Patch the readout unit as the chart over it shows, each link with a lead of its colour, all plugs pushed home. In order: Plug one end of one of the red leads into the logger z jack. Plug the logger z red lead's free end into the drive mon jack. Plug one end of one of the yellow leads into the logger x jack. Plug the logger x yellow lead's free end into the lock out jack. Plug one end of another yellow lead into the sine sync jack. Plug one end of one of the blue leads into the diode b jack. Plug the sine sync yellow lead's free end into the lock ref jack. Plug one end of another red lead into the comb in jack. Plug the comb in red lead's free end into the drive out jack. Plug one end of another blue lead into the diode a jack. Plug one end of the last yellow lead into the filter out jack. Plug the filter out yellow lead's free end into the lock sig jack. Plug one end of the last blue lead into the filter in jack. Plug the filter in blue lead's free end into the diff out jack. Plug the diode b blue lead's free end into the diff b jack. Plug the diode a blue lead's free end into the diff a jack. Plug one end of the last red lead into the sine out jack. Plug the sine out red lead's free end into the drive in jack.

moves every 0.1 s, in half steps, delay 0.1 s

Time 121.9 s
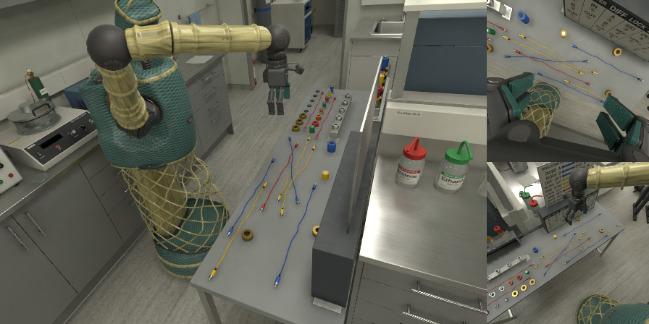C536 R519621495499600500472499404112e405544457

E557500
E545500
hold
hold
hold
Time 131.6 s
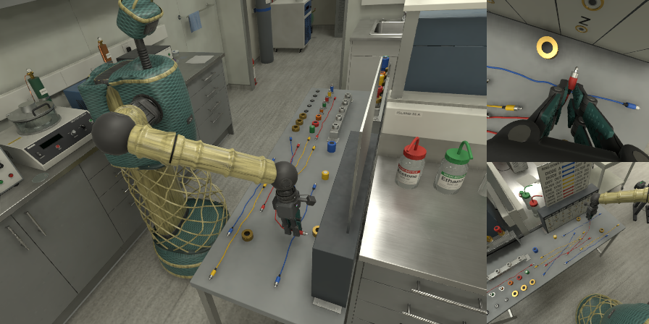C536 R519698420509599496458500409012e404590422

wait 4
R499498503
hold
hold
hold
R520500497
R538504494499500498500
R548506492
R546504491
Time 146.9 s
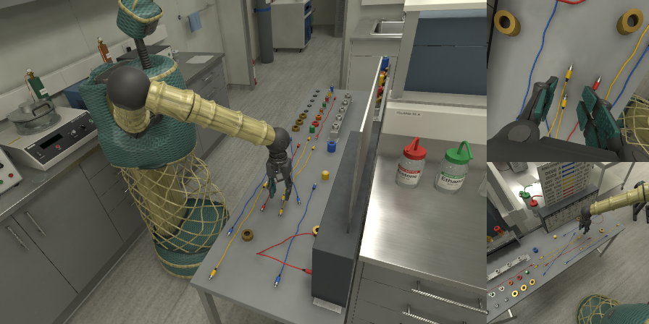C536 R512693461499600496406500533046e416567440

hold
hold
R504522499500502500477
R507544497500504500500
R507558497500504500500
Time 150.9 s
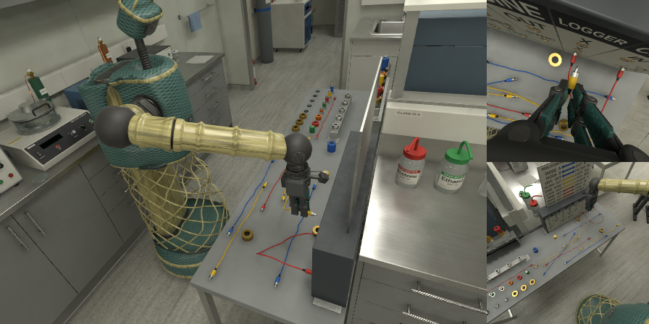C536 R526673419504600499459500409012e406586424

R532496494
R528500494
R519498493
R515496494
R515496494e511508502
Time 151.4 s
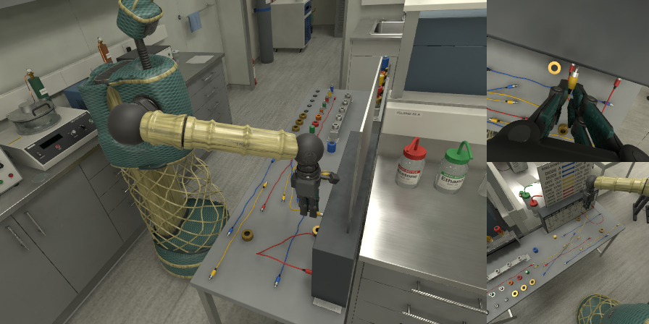C536 R533673417503600499459500409012e414587427

R515496494
R517498494
R519498493
hold
hold
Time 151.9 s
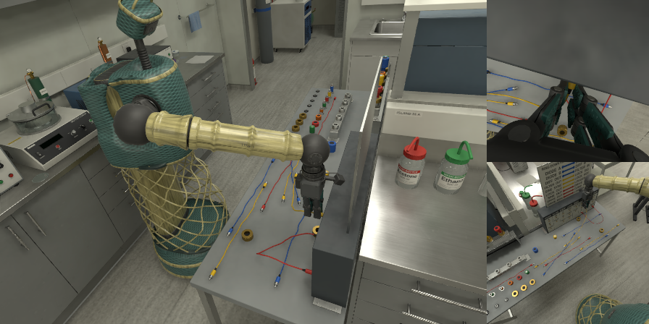C536 R535672415501600500459501409012e417588428

hold
hold
R504498499
R498498501
R497498503
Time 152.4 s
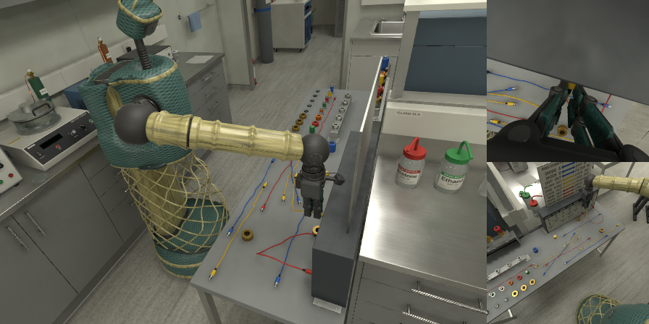C536 R535673416501600500459500409012e417588428

hold
hold
R501496502500500500511
R501496502
hold
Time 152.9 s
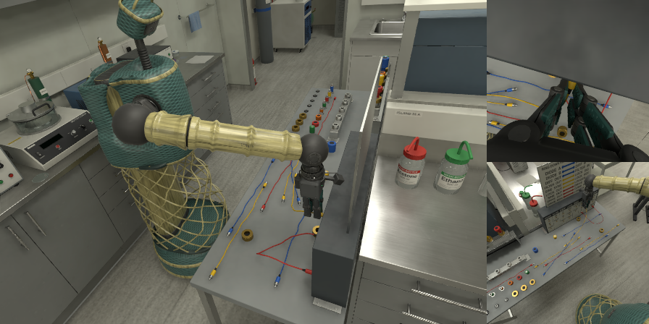C536 R535673416502600499459500409012e416588428

R499494503
R491478505
R478460510
R449460524e440480484
R427472543500494500524e422484476
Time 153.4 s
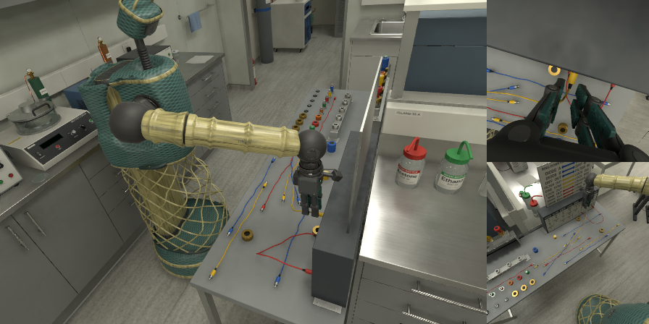C536 R533668416503600499459500409023e413585428

R431490565500478500500e430490480
R451502590500460500500e454496487
R483510605500444500500e490498497
R505514614501432502500e522500507
R518518613499428503500e539502513
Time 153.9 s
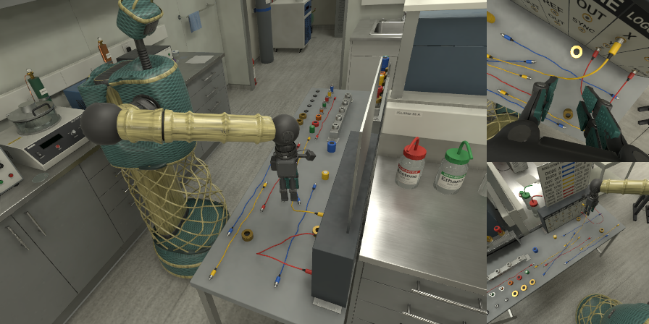C536 R519665436504600499485500401047e399583424

R521520612500426500500e544502515
R521518612502426499500e547502516
R521520612502428499500e552504519
R523528615500428500500e560508522
R522534614500430500500e563512525
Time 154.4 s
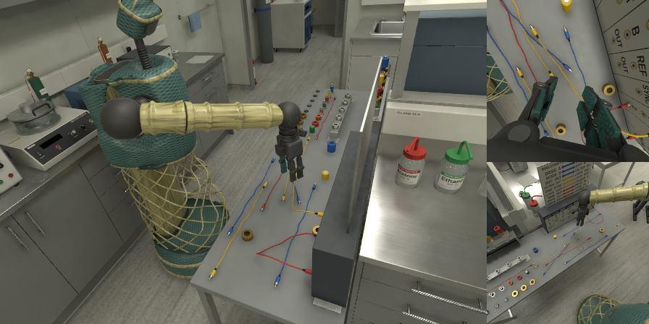C536 R525671466503600502551500414047e411583428

R521544610502434499500e566516526
R519554606502436499500e569520529
R519560593500446500500e566524528
R517562577502456499500
R509554546502474499500
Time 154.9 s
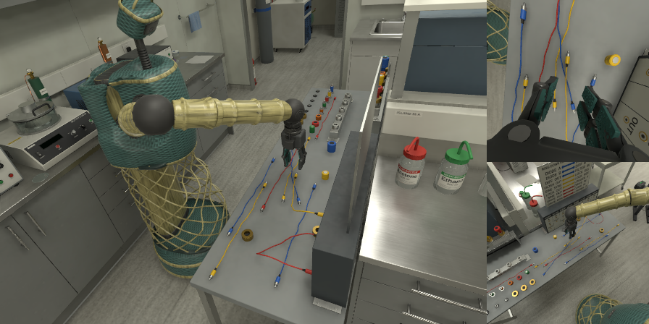C536 R530684494501600503591500459047e430587436

R502544516
R499524503
hold
hold
hold
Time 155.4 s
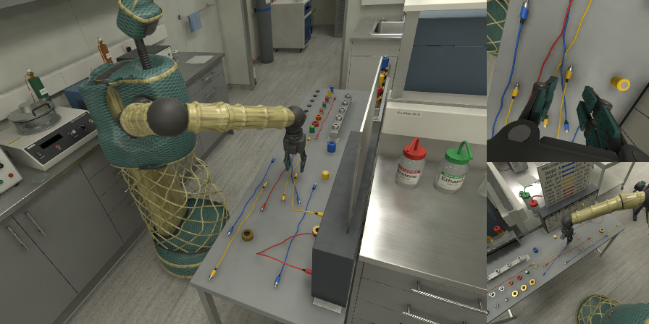C536 R532693500501600504595501470047e436590438

hold
hold
R500500500
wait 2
R498522501501498508476
R496544500502498516500e528530506
R498558501501498515500e530536506
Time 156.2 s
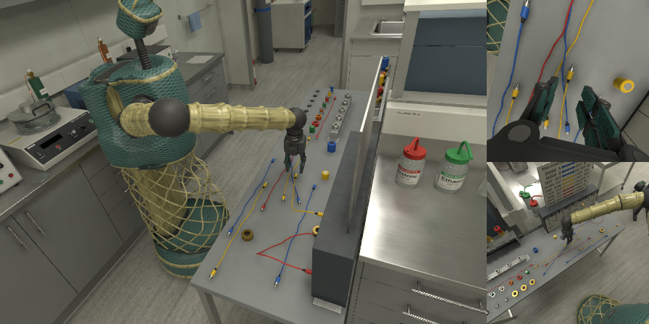C536 R531696500497600504595504470035e437591438

R500558500501498508500e526532505
R498548501500500504500e519524504
R498536501
R500526500500500500500
R500516500500500500477
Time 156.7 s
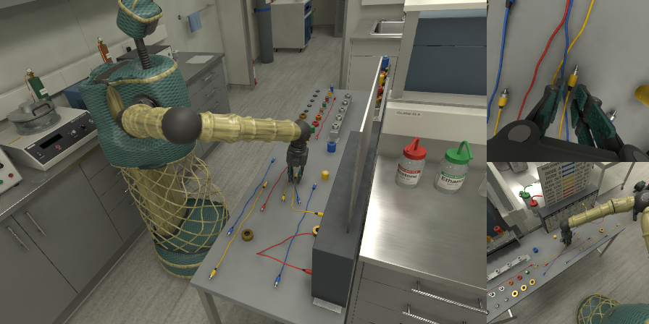C536 R531709500490599505595511471023e443599440

hold
R499502503
hold
R500496500
R499470498502506499500
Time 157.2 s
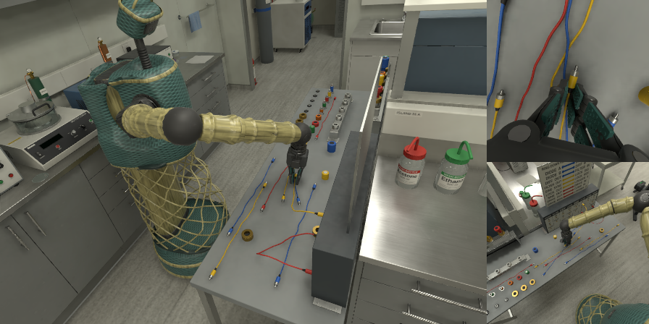C536 R531711500490599505595511471012e444600440

R500438494501512497500
R498412484499522498500e463462488
R496402474499532498500e453462484
R496414456501550497500e445462478
R493430438500566496500e437464475
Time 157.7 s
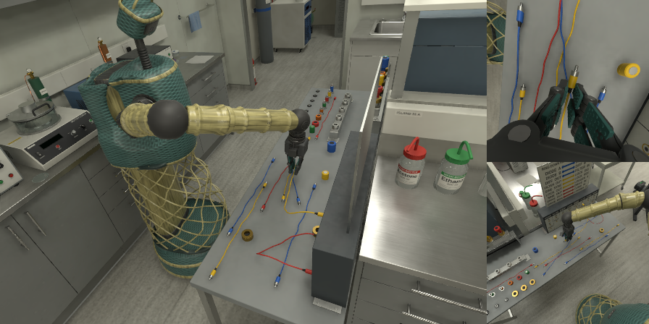C536 R530691496494600507587509452012e436592437

R494444429500574496500e437468475
R494452427500578494500e438470479
R494456427498578494500e442470484
R494456427496576495500e449470490
R495458427497576497500
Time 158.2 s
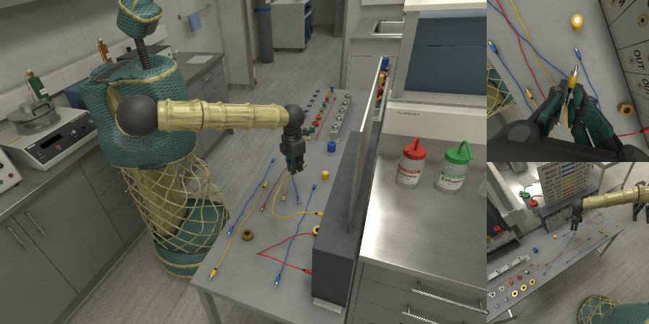C536 R529677476505600507535505406012e419583431

R497466426497578497500
R503490430495572498500e482478505
R512518436495564498500e503490507
R524558452496546500500e527508509
R531586469497528499500e546524508
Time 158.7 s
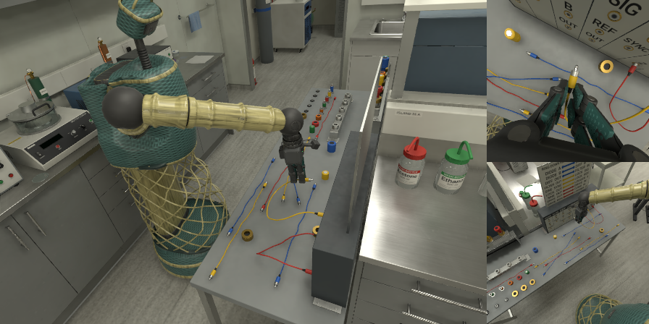C536 R530675457509600499470501405012e412577431

R533600479497516499500e554536507
R533594485497508499500e552538508
R530572489499504498500e545534506
R527546492e534528504
R516520496
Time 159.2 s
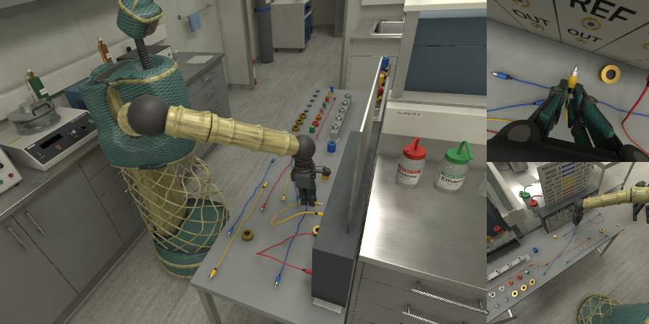C536 R538698451509600496459500409012e425586433

R504506500
hold
hold
R515500499
R530498495
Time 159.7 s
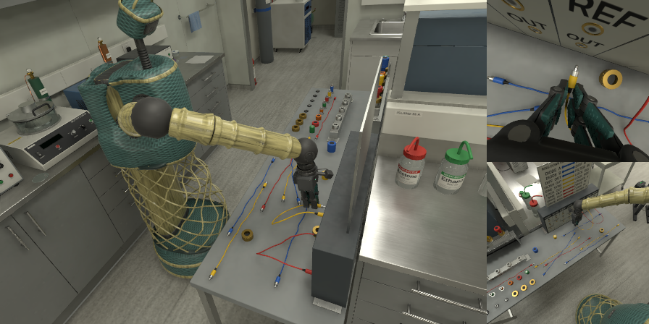C536 R540699451510599496459500409012e427587434

R531498492
R525500493
R517498494
R511498496
R508496499
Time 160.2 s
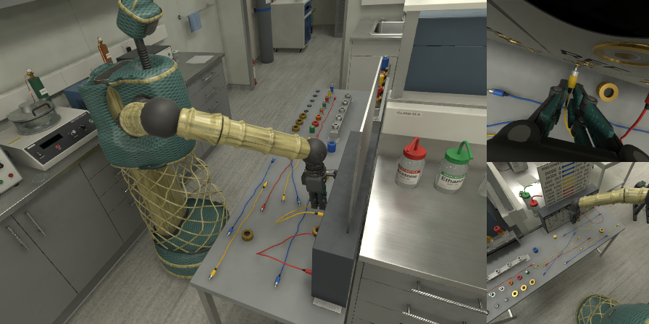C536 R547699448509599496459501409012e432589436

R509494496
R511494496
R515494494
R517494494e507506502
R521496492e507506502
